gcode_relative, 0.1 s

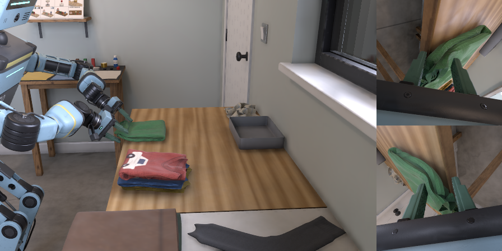R 580 -61 26, 70 37 -61, -66 0 -75, 42. L 585 76 25, 71 -35 -62, 66 2 75, 42. Base. Camera 788 -1458 602, 5 93 -36, 100 -5 0

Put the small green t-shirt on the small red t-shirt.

T1 G91 G1 X-0.8 Y0.0 Z-0.2 A0.0 B0.0 C0.0 S34.0
T2 G91 G1 X-1.3 Y-0.2 Z-0.1 A0.0 B0.0 C0.0 S35.2
